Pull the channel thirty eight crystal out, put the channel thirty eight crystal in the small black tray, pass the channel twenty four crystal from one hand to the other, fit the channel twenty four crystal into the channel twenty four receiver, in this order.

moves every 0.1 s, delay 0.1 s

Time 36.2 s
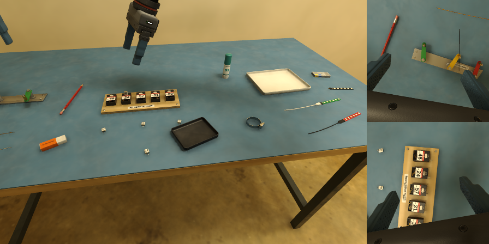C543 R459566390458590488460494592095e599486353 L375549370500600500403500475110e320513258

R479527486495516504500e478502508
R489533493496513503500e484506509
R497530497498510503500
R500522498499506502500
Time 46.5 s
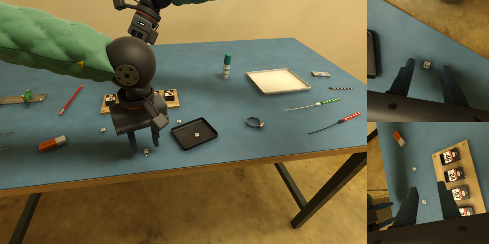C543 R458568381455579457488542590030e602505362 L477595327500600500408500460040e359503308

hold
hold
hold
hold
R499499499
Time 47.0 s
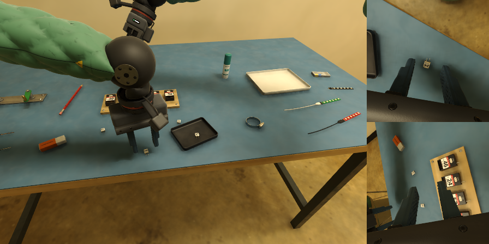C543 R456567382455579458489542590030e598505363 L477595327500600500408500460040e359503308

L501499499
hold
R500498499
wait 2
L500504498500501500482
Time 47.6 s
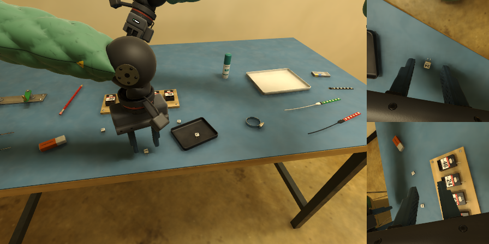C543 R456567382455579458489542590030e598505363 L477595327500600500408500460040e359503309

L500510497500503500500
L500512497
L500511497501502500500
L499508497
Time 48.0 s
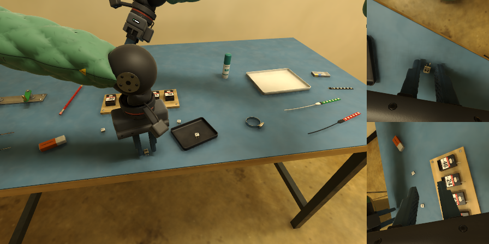C543 R456567382455579458489542590030e598505363 L477599327500600500407500463022e359506310

L499506498
hold
hold
L500499499500500500478
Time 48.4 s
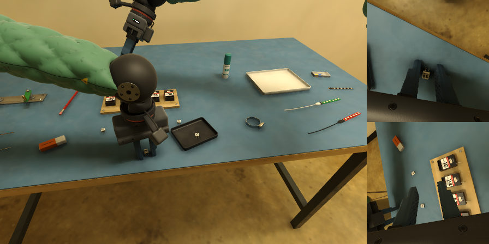C543 R456567382455579458489542590030e598505363 L477602326500600500407500464022e359508311

L500499499
hold
hold
hold
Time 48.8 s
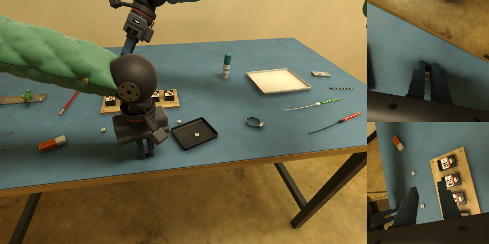C543 R456567382455579458489542590030e598505363 L477602326500600500407500464010e359508311

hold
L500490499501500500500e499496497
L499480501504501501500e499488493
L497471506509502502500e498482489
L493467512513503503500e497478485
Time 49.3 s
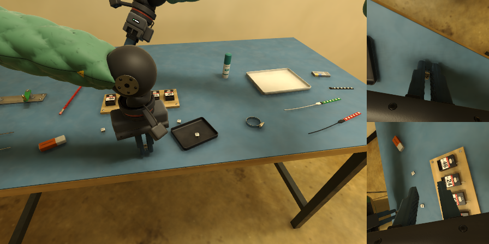C543 R456567382455579458489542590030e598505363 L477596327499600505406501465010e360504309

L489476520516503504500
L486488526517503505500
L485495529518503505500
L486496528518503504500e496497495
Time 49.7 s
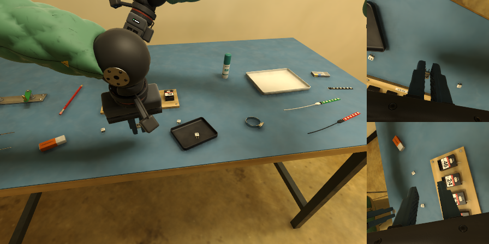C543 R456567383455579458489542590030e598505363 L472588337493596528405502470010e358495304

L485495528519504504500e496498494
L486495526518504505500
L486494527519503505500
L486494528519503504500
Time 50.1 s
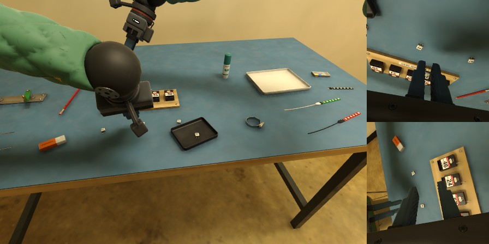C543 R456567382455579458489542590030e598505363 L466586350490584553403503476010e357493301

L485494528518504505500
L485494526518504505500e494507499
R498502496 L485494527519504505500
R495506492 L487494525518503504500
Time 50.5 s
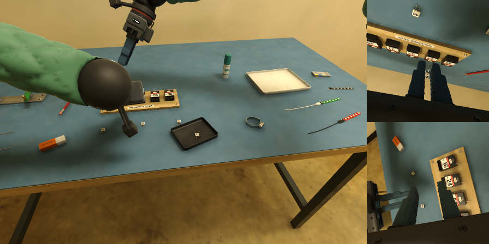C543 R456567382455579458489542590030e598505363 L459584362488565575402502482010e355495299

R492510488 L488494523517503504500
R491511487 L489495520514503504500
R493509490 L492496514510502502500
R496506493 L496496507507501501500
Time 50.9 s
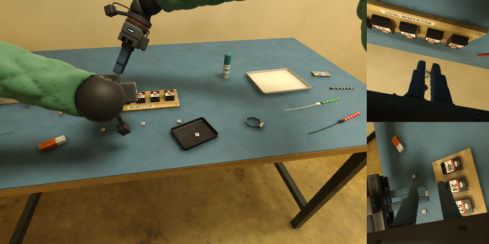C543 R452572378455579458489542590030e596506364 L454582372488546588401500487010e352499299

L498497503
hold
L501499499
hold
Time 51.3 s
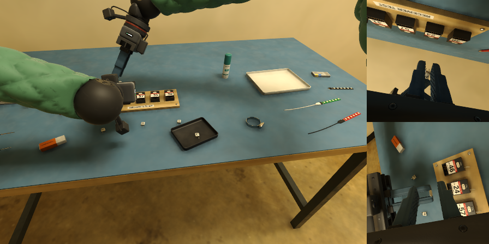C543 R451573377455579458489542590030e596507365 L454581374489542590401500487010e351501299

hold
hold
hold
R501499499
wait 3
R500503497500500500483
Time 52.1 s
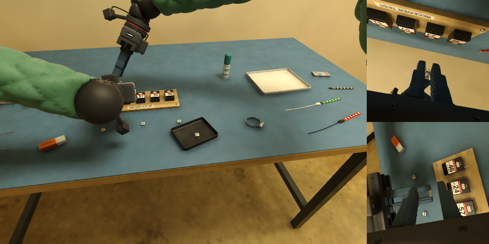C543 R452574377455579458489542590030e596507365 L454582374489542590401500487010e351501299

R500506496e494506504
R501507496e495504503
R501506496
R500504497
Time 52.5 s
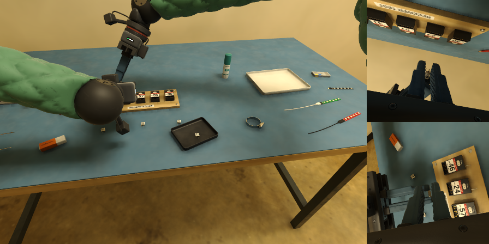C543 R452577376455579457489542590013e596507365 L454582374489542590401500487010e351501299

R500504497
hold
hold
R500498498500500500487
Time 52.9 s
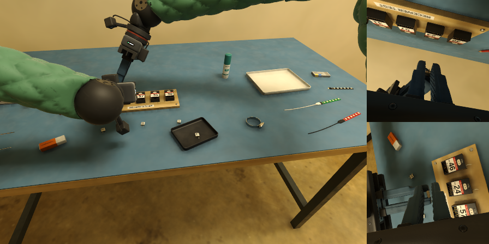C543 R452578375455579458489542590013e596507365 L454582374489542590401500487010e351501299

hold
hold
hold
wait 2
L500499499500500500525
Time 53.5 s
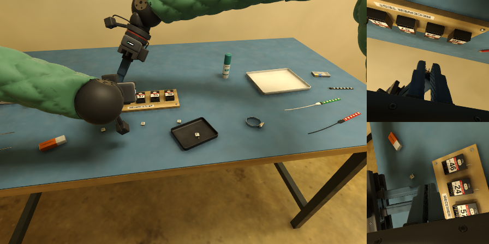C543 R452578375455579457489542590003e596507365 L454582374489542590401500487010e351501299

hold
hold
hold
hold
hold
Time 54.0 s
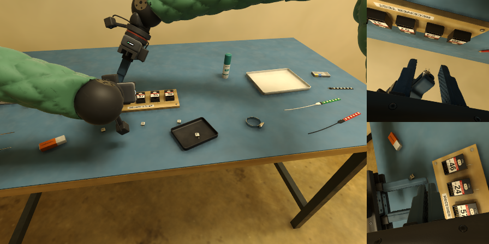C543 R452578375455579458489542590003e596507365 L454582374489542590401500487035e351501299

L501498496500500500525
L501498491
R501499500501500500500 L502499485e501500501
R500501502503500500500 L503499479
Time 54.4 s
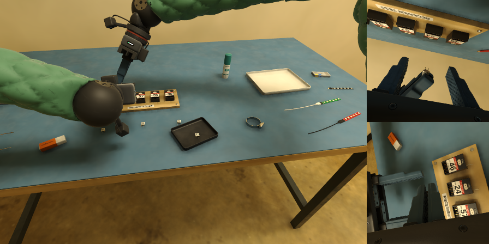C543 R452578375455579458489542590003e596507365 L454581372489542590401500487060e351501299

R499503505507500501500 L503498480
R499506509512500502500 L502498485
R499507511515500502500 L501499492
R499507513517500502500 L501499496
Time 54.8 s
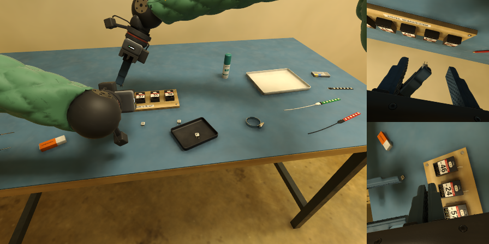C543 R451581378454583468488530595003e596506364 L455581364489542590401500488060e351500299

R498507512517500502500
R498507511515501502500e493487496
R499508509512501502500
R500512505508500501500
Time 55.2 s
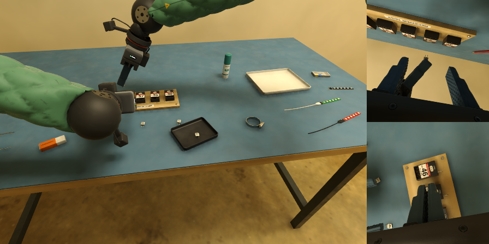C543 R450585384451586488488506599003e595499362 L455581364489542590401500487060e351500299

R500513503505500500500
R500512501
R500508499 L500499499
hold
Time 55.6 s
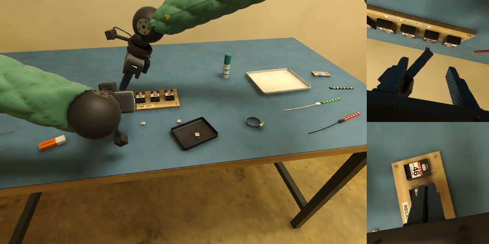C543 R450590385451587494488500599003e593497362 L455581364489542590401500487060e351500299

hold
hold
R501499499
hold
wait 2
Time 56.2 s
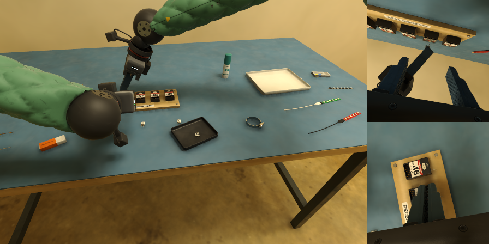C543 R451591385451587494488500599003e593498362 L455581364489542590401500487060e351500299

R501499499
R501501499500500501500
R500502499
R500502499
R500501499
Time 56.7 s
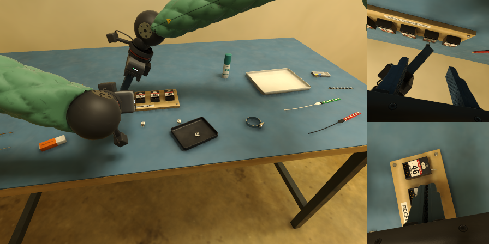C543 R451592385450586493488500599003e593499362 L455581364489542590401500487060e351500299

R500501499
R501503499
R501504499
R501505499
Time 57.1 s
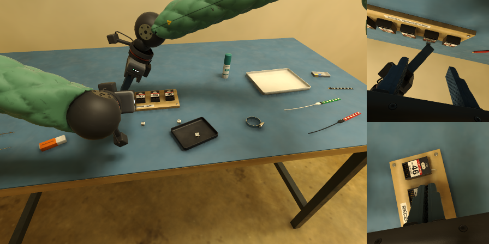C543 R451593385449586494488500599003e594499362 L455581364489542590401500487060e351500299

R501506499
hold
R501503499
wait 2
R501501499
R501498499
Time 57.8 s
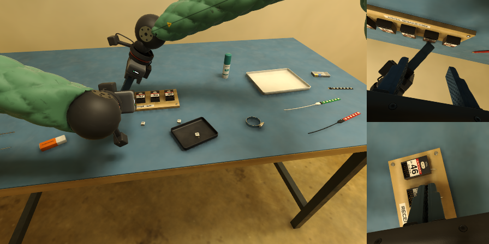C543 R451594386449586494488500599003e593500363 L455581364489542590401500487060e351500299

hold
hold
hold
R501501499
R501503499
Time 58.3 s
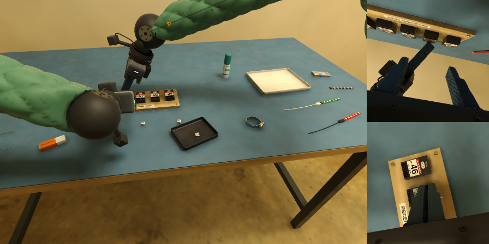C543 R451594385450586494488500599003e593500363 L455581364489542590401500487060e351500299

hold
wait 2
R501501499
R501500499500500499521
hold
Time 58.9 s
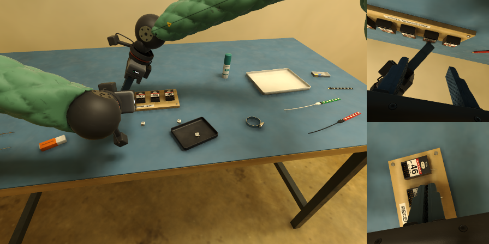C543 R451594385450586494488500599003e593500363 L455581364489542590401500487060e351500299

hold
hold
hold
hold
R500497499 L500498498
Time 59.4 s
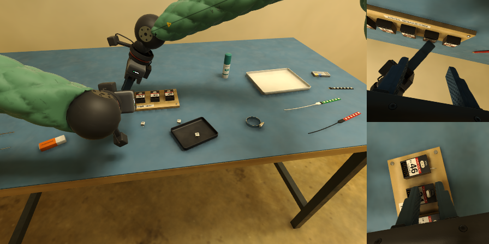C543 R451594385450586494488500599024e593500363 L455581364489542590401500487060e351500299

R500490499e499500501 L495497497
R501480499500500500535e501497499 L489495496
R506467500e509495495 L484493493
R513457500e516494492 L482493492
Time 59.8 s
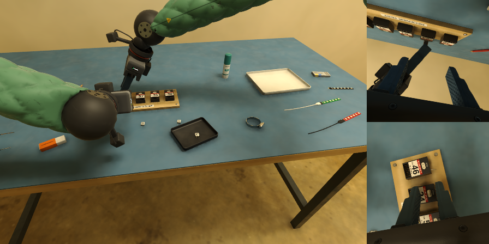C543 R451590385450586493488500599024e594498361 L452581363489542590401500488060e349500296

R518457501e520495491 L485494495
R521463502e520498492 L489495498
R517475502e514502495
R510485501e507502498 L499499500
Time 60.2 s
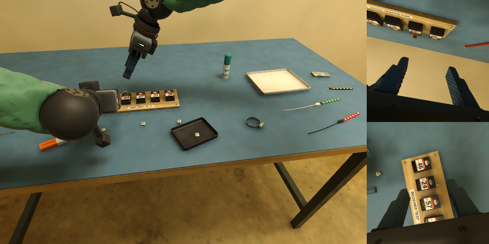C543 R458573386450586494488500599059e603493356 L446579362489542590401500488060e342500288

R504493500
R501497499
hold
hold
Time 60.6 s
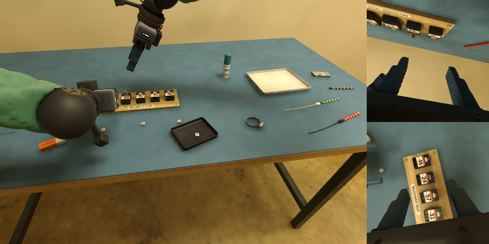C543 R461569387450586493488500599059e606493354 L445579362489542590401500487060e341500288

hold
hold
hold
hold
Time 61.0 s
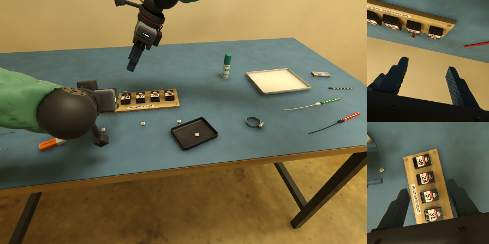C543 R461569387450586493488500599059e606493354 L445579362489542590401500488060e342500288

hold
hold
hold
hold
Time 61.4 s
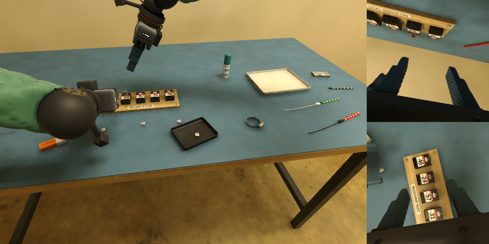C543 R461569387450586493488500599059e606492354 L445579362489542590401500487060e342500288

done
